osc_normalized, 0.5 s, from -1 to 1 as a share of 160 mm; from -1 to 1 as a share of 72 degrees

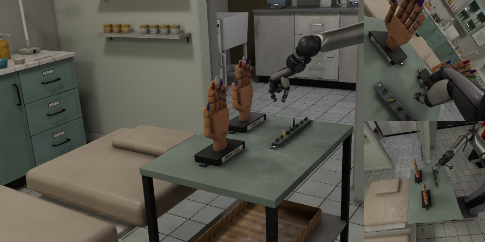R 482 -212 1011, 0 0 -100, 100 5 0, 6, tips 12 26 105, 13 53 106, 5 36 62, -8 34 55. Base. Camera -180 1204 1468, 57 -76 -31, -81 -58 -8

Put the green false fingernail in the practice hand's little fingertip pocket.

[-0.103, -0.162, -0.499, 0.000, 0.000, 0.000, 0.85, 0.000, 0.000, 0.000, 0.000, 0.000, 0.000, 0.000, 0.000, 0.000, 0.000, 0.000, 0.000, 0.000, 0.000, 0.000]
